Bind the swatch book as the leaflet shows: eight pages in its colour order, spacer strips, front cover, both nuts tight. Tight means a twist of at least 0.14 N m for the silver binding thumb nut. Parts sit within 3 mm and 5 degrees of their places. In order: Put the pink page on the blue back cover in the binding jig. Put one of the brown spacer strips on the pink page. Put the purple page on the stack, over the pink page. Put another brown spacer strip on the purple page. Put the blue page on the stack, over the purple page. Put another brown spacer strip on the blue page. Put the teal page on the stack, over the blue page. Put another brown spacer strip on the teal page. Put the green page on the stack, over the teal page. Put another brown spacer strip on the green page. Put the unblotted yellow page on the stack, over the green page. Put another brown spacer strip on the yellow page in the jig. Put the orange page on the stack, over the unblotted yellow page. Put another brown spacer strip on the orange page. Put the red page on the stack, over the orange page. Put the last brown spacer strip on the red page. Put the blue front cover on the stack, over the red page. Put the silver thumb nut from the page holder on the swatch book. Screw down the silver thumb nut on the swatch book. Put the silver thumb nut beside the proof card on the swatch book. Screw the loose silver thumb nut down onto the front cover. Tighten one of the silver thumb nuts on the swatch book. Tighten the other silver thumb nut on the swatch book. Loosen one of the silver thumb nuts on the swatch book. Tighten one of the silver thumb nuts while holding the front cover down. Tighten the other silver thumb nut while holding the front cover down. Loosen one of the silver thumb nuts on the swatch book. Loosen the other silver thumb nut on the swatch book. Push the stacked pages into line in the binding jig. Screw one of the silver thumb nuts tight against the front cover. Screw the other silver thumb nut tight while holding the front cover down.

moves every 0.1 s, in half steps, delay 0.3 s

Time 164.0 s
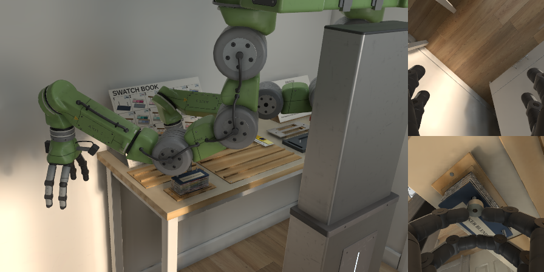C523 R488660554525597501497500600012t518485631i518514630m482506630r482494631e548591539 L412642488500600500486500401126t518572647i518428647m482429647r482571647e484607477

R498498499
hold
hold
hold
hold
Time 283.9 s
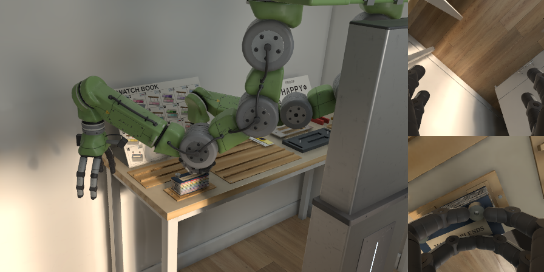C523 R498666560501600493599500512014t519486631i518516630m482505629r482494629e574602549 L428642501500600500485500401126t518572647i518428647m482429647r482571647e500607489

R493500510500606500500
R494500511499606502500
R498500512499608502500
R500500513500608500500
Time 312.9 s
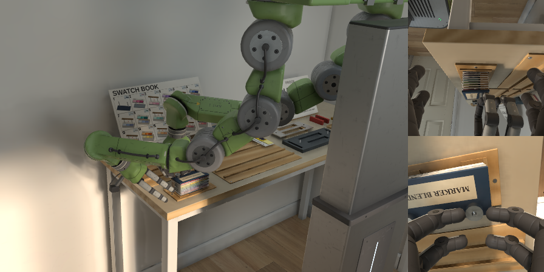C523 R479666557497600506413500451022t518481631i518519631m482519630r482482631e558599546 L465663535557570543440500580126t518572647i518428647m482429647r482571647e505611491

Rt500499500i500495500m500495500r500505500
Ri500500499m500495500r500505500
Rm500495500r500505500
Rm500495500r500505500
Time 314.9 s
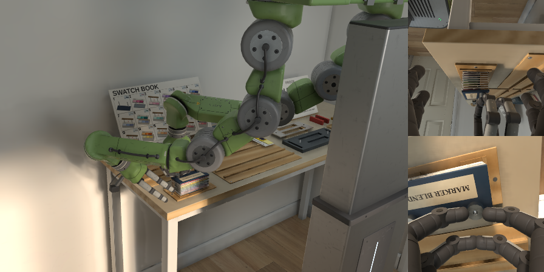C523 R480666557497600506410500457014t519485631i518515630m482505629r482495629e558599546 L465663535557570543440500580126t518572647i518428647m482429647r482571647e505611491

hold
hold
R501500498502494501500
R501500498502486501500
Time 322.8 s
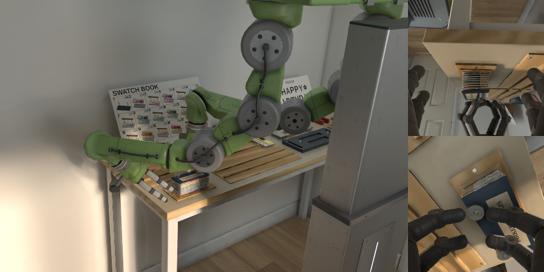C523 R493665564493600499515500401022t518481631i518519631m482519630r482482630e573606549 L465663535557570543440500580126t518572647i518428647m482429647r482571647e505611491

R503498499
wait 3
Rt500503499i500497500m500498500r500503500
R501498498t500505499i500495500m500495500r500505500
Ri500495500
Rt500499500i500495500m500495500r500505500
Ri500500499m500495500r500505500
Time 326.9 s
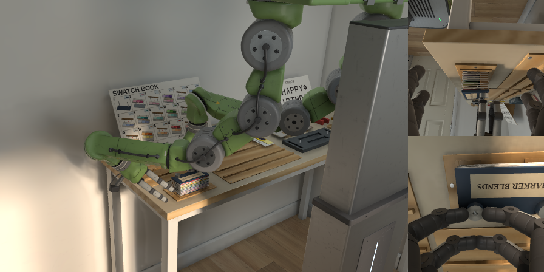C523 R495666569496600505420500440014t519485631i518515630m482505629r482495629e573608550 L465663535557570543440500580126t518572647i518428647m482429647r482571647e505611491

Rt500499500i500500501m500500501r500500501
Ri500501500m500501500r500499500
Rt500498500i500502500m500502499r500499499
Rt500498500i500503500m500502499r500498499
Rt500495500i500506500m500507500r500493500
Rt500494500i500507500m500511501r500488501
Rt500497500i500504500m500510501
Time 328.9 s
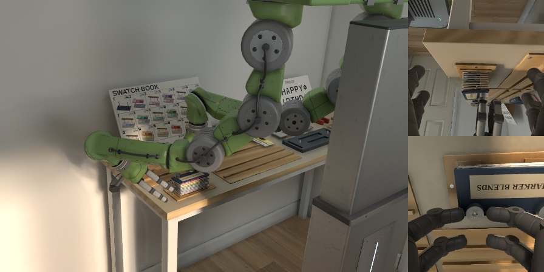C523 R495666569496600506420500440021t519481631i518519631m482519631r482482631e573608550 L465663535557570543440500580126t518572647i518428647m482429647r482571647e505611491

Rm500495500r500505500
Rt500498499i500500499m500495500r500505500
Rm500495500r500505500
Rm500495500r500505500
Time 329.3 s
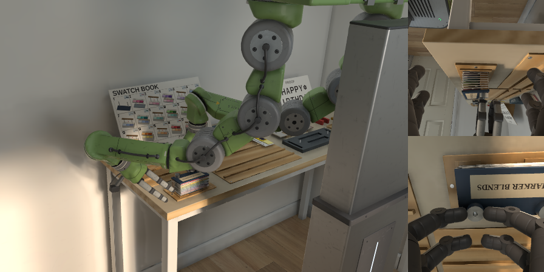C523 R495666569496600506420500440017t519483631i518516631m482513631r482488631e573608550 L465663535557570543440500580126t518572647i518428647m482429647r482571647e505611491

Rm500495500r500505500
Rt500507497i500491495m500493495r500507495
Rt500513494i500483490m500486489r500515489
Rt500514493i500480488m500483486r500517486
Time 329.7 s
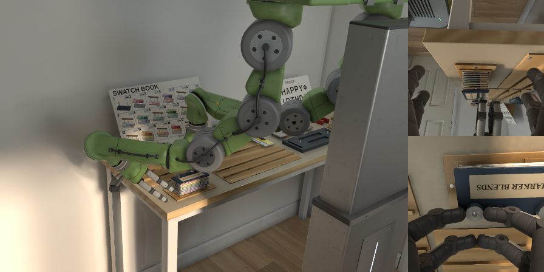C523 R495666569496600506420500440018t519482630i518516631m482507631r482493631e573608550 L465663535557570543440500580126t518572647i518428647m482429647r482571647e505611491

hold
Rt500514493i500479488m500482488r500518488
Rt500514492i500478487
Rt500515491r500518487
Ri500477485m500481487r500519486
Rt499516490i500476484m500480485r500520485
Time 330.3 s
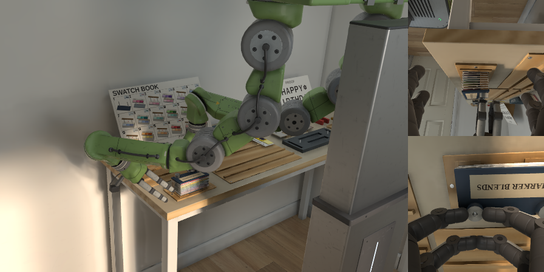C523 R495666569496600506420500440014t519485630i518515630m482505629r482495629e573608550 L465663535557570543440500580126t518572647i518428647m482429647r482571647e505611491

hold
R504500502500510500500
R504500502500520500500
R505500503502532501500
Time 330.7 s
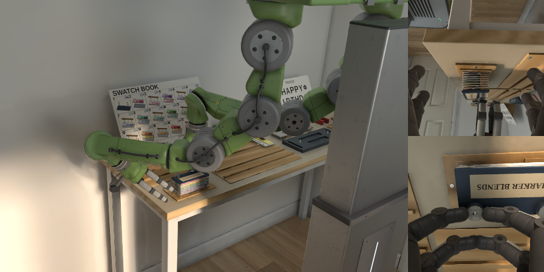C523 R495666569496600506420500440013t519485630i518514631m482505629r482495629e573608550 L465663535557570543440500580126t518572647i518428647m482429647r482571647e505611491

R507500504502540501500
R510500503500544500500
R510500503499546502500
R508500502500546500500
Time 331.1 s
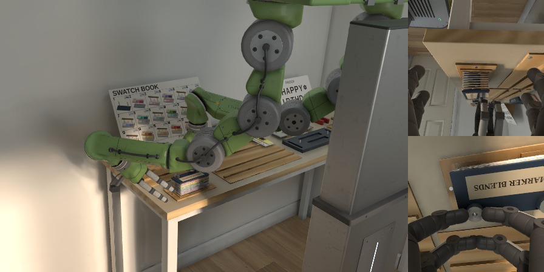C523 R495666569497600506412500452013t517485630i518514630m482505629r482495629e573608550 L465663535557570543440500580126t518572647i518428647m482429647r482571647e505611491

R509500500500542500500
R506500501502526501500
hold
hold
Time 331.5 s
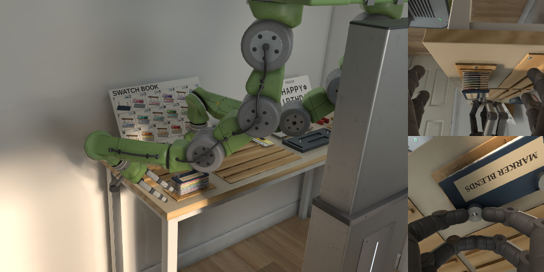C523 R497666570499600507401500484013t517485630i518514630m482505629r482495629e573608550 L465663535557570543440500580126t518572647i518428647m482429647r482571647e505611491

R504500500500508500500
R504500500500516500500
R504500500500518500500
R507500499500518500500
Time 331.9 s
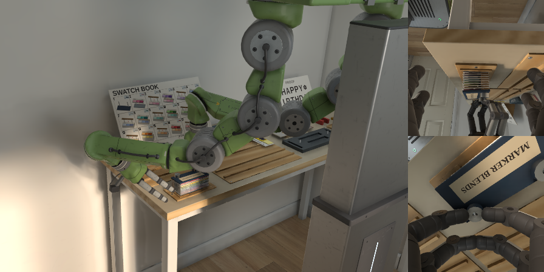C523 R497666570500600507400500495013t517485630i518514630m482505629r482495629e573608550 L465663535557570543440500580126t518572647i518428647m482429647r482571647e505611491

R506500501500518500500i499477485m500480486
R504500500500516500500
R504498500502510501500
hold
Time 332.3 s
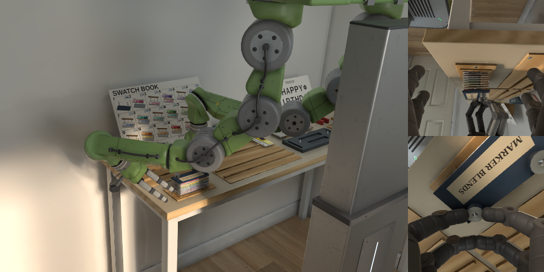C523 R498666570501600507400500508013t517485630i518514630m482505629r482495629e573609550 L465663535557570543440500580126t518572647i518428647m482429647r482571647e505611491

Ri499477485
Ri499477485
Ri499477485
R500500500500492500500i498477485
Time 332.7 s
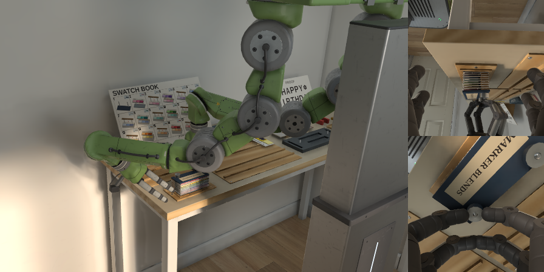C523 R498666570501600507401500515013t517485630i518514630m482505629r482495629e573609550 L465663535557570543440500580126t518572647i518428647m482429647r482571647e505611491

R500500500500484500500i498477485
R500500500500482500500i498477485
R500500500500482500500i498477485
R500500500500482500500i498477485
R500500500500484500500i498477485
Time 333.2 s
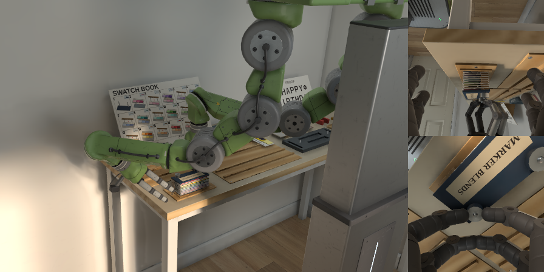C523 R498666570501600507400500508013t517485630i518514630m482505629r482495629e573609550 L465663535557570543440500580126t518572647i518428647m482429647r482571647e505611491

R500500500500490500500i498477485
Ri498477485
R503500499i498477485
Ri498477485
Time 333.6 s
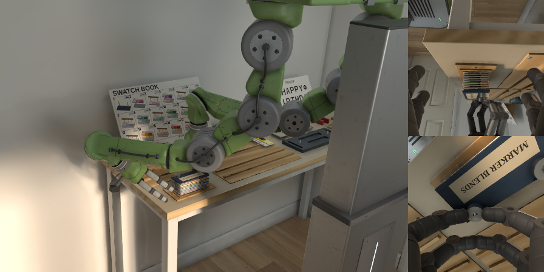C523 R497666570500600507400500496013t517485630i518514630m482505629r482495629e573608550 L465663535557570543440500580126t518572647i518428647m482429647r482571647e505611491

Ri498477485
R504500500500508500500i498477485
R505500498500516500500i498477485
R505500498502518501500i497477485
R504500500502518501500i497477485
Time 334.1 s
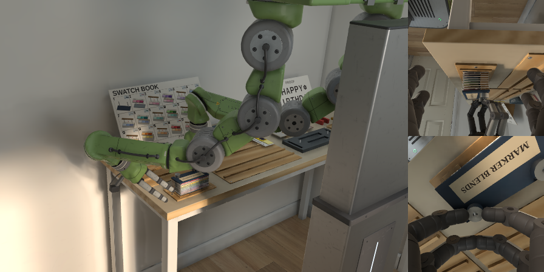C523 R497666570500600507400500496013t517485630i518514630m482505629r482495629e573608550 L465663535557570543440500580126t518572647i518428647m482429647r482571647e505611491

R504500500500518500500i497477485
R504500500500516500500t501516489i497477485
R504500500500510500500i497477485
Ri497477485
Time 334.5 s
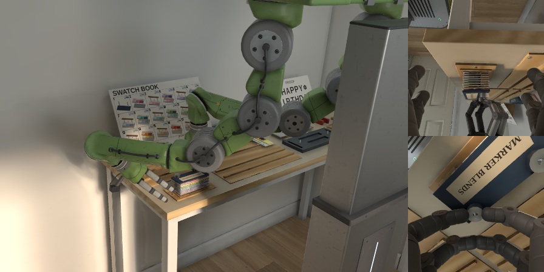C523 R498666570501600507400500510013t517485630i518514630m482505629r482495629e573609550 L465663535557570543440500580126t518572647i518428647m482429647r482571647e505611491

Ri497477485
Ri497477485
Ri497477485
R501500498500492500500i497477485
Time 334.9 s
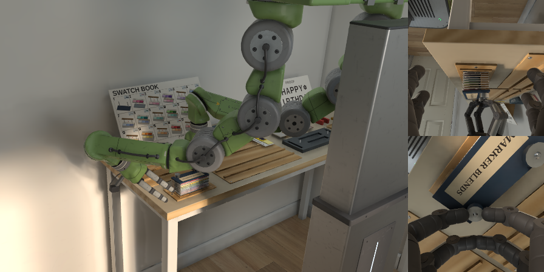C523 R498666570501600507401500515013t518485630i518514631m482505629r482495629e573609550 L465663535557570543440500580126t518572647i518428647m482429647r482571647e505611491

R500500500500484500500i497477485
R500500500500482500500i497477485
R500500500502482501500i497477485
R500500500502482501500i497477485
R500500500500482500500i497477485
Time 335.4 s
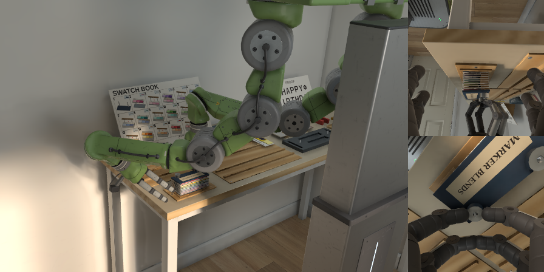C523 R498666570501600506400500508013t518485630i518514631m482505629r482495629e573609550 L465663535557570543440500580126t518572647i518428647m482429647r482571647e505611491

Ri497477485
Ri497477485
R503500499i497477485
Ri497477485
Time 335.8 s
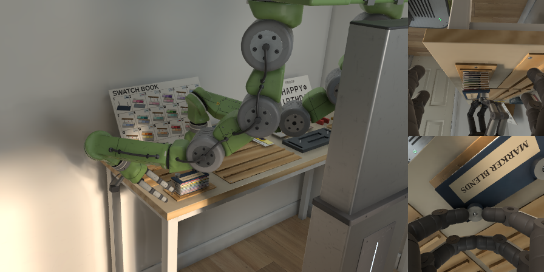C523 R497666570500600507400500496013t518485630i518514631m482505629r482495629e573608550 L465663535557570543440500580126t518572647i518428647m482429647r482571647e505611491

Ri496477485
R503500499502506501500i496477485
R505500498502516501500i496477485
R505500498500520500500i496477485
R504500500500518500500i496477485
R504500500500518500500i496477485
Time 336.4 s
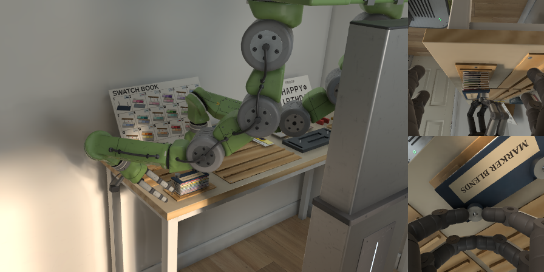C523 R498666570500600507400500499013t518485630i518514631m482505629r482495629e573609550 L465663535557570543440500580126t518572647i518428647m482429647r482571647e505611491

R504500500500516500500i496477485
R504500500500510500500i496477485
Ri496477485
Ri496477485
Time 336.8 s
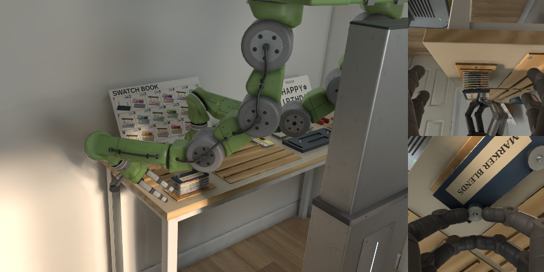C523 R498666570501600507401500513013t518485630i518514631m482505629r482495629e573609550 L465663535557570543440500580126t518572647i518428647m482429647r482571647e505611491

Ri496477485
R503500499500502500500i496477485
R503500499500512500500i496477485
R505500498500522500500i496477485
R505500498502526501500i496477485
R505500498502526501500i496477485
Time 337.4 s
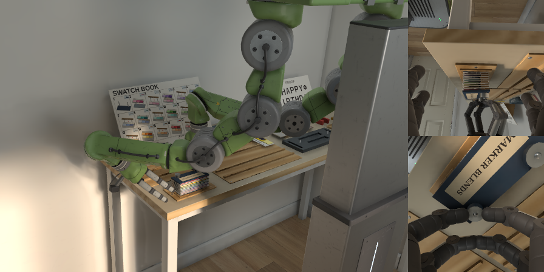C523 R498666570501600507401500516013t518485630i518514631m482505629r482495629e573609550 L465663535557570543440500580126t518572647i518428647m482429647r482571647e505611491

R505500498500524500500i496477485
R505500498500522500500i496477485
R505500498500514500500i496477485
R503500499i496477485
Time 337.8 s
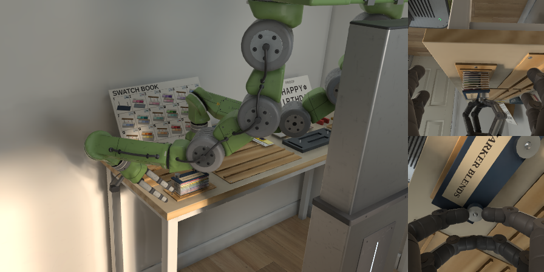C523 R499666570502600507405500533013t518485630i518514631m482505629r482495629e573609550 L465663535557570543440500580126t518572647i518428647m482429647r482571647e505611491

Ri496477485
Ri496477485
Ri496477485
Ri496477485
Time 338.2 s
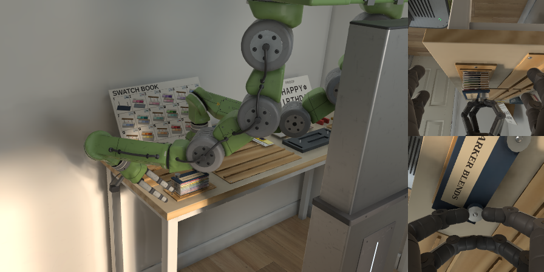C523 R500666569503600506409500542013t518485630i518514631m482505629r482495629e573609550 L465663535557570543440500580126t518572647i518428647m482429647r482571647e505611491

Rt500508495i498487493m500489493r500511493
Rt500501500i500499500m500499500r500501500
Rt500499500i500501500m500501500r500499500
Rt500498500i500502500m500501500r500499500
Rt500498499i500502499m500502499r500498499
Rt500497500i500502500
Rt500493500i500507500m500511500r500489500
Rt500495500i500506500m500511501r500489501
Rt500499500i500503500m500510501r500490501
Rt500502500i500499500m500505501
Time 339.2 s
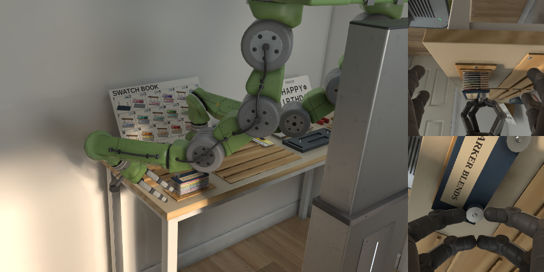C523 R500666569503600506409500542019t518482630i518517631m482508629r482492629e573609550 L465663535557570543440500580126t518572647i518428647m482429647r482571647e505611491

hold
hold
hold
hold
R502490501500488500500
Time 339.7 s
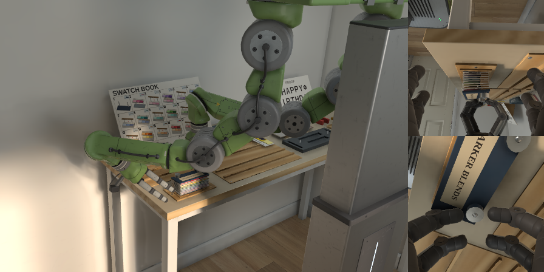C523 R500666569503600506409500542024t518480630i518520631m482519630r482481631e573609550 L465663535557570543440500580126t518572647i518428647m482429647r482571647e505611491

R499482502500472500500
R495486502500454500500
R493494501500440500500
R491498500500424500500
R490498497500410500500
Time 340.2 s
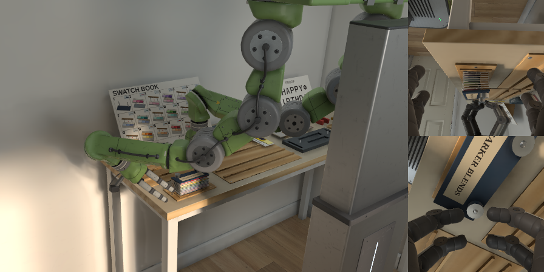C523 R499664570502600507404500529024t518480630i518520631m482519630r482481631e573609550 L465663535557570543440500580126t518572647i518428647m482429647r482571647e505611491

R488498496500404500500
R489498494500404500500
R491500491500404500500
R492498489499404502500
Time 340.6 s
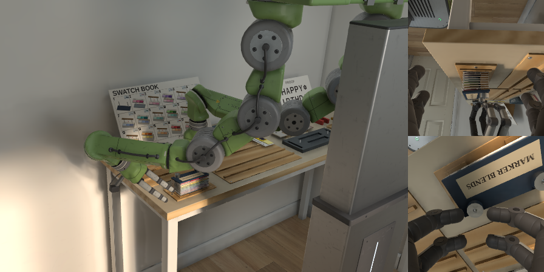C523 R496663569498600506405500469024t518480630i518520631m482519630r482481631e573608550 L465663535557570543440500580126t518572647i518428647m482429647r482571647e505611491

R494498486499404502500
R497500485500404500500
R500504487500404500500
R503510486500406500500
